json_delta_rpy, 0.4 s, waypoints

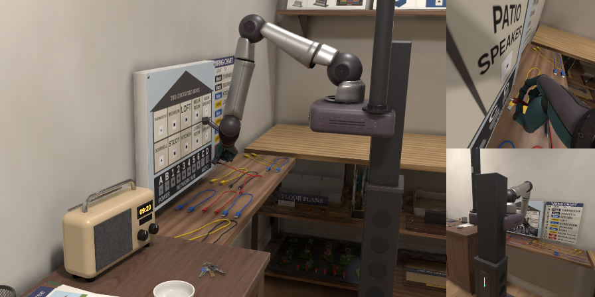R 542 -75 86, 41 -1 -91, -2 -100 0, 1, tips 19 34 106, 22 56 108, 6 45 62, -10 44 55, -22 42 50. Base. Camera -117 1757 624, 32 -92 -24, -94 -33 1

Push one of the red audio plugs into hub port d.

{"arm": {"position": {"x": 1.7, "y": 1.9, "z": 4.8}, "rotation": {"roll": 0.4, "pitch": -0.1, "yaw": -4.0}, "grip": 0.00, "thumb": {"thumb_x": 1.4, "thumb_y": 9.1, "thumb_z": -4.4}, "index": {"index_x": -0.6, "index_y": -9.7, "index_z": -6.6}, "middle": {"middle_x": 0.0, "middle_y": 0.0, "middle_z": -0.1}, "ring": {"ring_x": -0.1, "ring_y": 0.1, "ring_z": -0.2}, "little": {"little_x": 0.0, "little_y": 0.5, "little_z": -0.1}}}
